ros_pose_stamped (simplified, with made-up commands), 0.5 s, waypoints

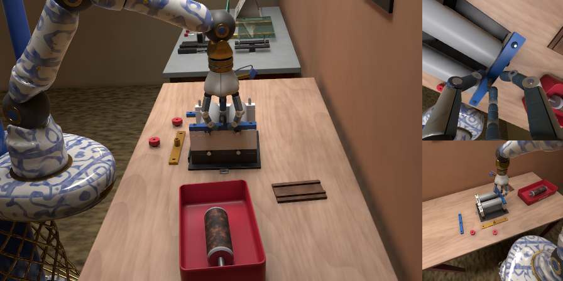R 496 210 126, -4 5 -100, 35 -93 -6, 29, tips 0 -23 150, 19 13 147, -19 12 146. Base. Camera 934 -811 627, -38 81 -44, 92 39 -6
pose: {position: {x: 0.4959, y: 0.2098, z: 0.1265}, orientation: {x: -0.983, y: -0.178, z: 0.015, w: 0.030}}
gripper: {position: 0.0294}
thumb: {thumb_x: 0.0000, thumb_y: -0.0226, thumb_z: 0.1497}
index: {index_x: 0.0188, index_y: 0.0128, index_z: 0.1466}
middle: {middle_x: -0.0190, middle_y: 0.0124, middle_z: 0.1461}
base: {forward: 0.0000, left: 0.0000, turn_left: 0.000}

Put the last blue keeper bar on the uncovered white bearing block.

pose: {position: {x: 0.4908, y: 0.2189, z: 0.1716}, orientation: {x: -0.975, y: -0.221, z: 0.011, w: 0.031}}
gripper: {position: 0.0487}
thumb: {thumb_x: 0.0000, thumb_y: -0.0316, thumb_z: 0.1469}
index: {index_x: 0.0279, index_y: 0.0159, index_z: 0.1466}
middle: {middle_x: -0.0280, middle_y: 0.0159, middle_z: 0.1465}
